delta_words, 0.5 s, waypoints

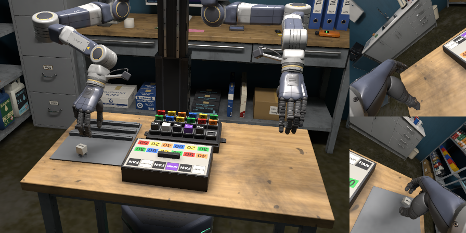R -265 578 1024, 0 100 0, -42 0 -91, 48, tips 15 15 125, 24 79 125, 6 78 125, -10 40 66, -22 39 59. L 318 495 935, -1 100 1, 17 0 99, 96, tips 15 12 123, 21 -106 124, 4 -106 125, -13 -107 122, -28 -104 102. Base. Camera 1566, 0 46 89, 100 0 0

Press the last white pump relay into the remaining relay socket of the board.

R left 48 down 28 near 8 cw 2 open 1t500500500i500500500m500500500l500500500 L up 1 B500500500
